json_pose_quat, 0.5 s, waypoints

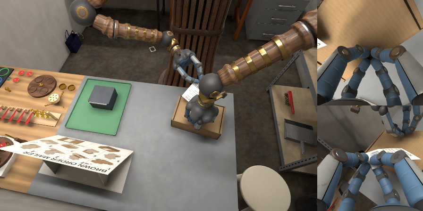R 489 30 166, 70 67 -24, 2 -35 -94, 12, tips 0 -18 177, 13 0 174, 3 14 178, -12 0 178. L 684 48 99, 1 0 -100, 8 100 0, 13, tips 0 16 179, 15 0 179, -4 -17 179, -15 0 179. Base. Camera 1058 -45 862, -49 -12 -86, -18 98 -4
{"right": {"position": [0.489, 0.030, 0.166], "rotation": [0.529, -0.759, 0.210, -0.316], "gripper": 0.012, "thumb": [0.000, -0.018, 0.177], "index": [0.013, 0.000, 0.174], "middle": [0.003, 0.014, 0.178], "ring": [-0.012, 0.000, 0.178]}, "left": {"position": [0.684, 0.048, 0.099], "rotation": [0.004, 0.042, 0.999, -0.001], "gripper": 0.013, "thumb": [0.000, 0.016, 0.179], "index": [0.015, 0.000, 0.179], "middle": [-0.004, -0.017, 0.179], "ring": [-0.015, 0.000, 0.179]}, "base": [0.000, 0.000, 0.000]}

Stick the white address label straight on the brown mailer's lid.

{"right": {"position": [0.491, 0.030, 0.165], "rotation": [0.528, -0.759, 0.211, -0.316], "gripper": 0.014, "thumb": [0.000, -0.019, 0.177], "middle": [0.004, 0.015, 0.178], "ring": [-0.012, -0.001, 0.178]}, "left": {"position": [0.673, 0.049, 0.109], "rotation": [0.000, 0.042, 0.999, 0.000], "gripper": 0.063, "thumb": [0.000, 0.040, 0.180], "index": [0.032, 0.000, 0.179], "middle": [-0.001, -0.038, 0.180], "ring": [-0.038, 0.002, 0.179]}}
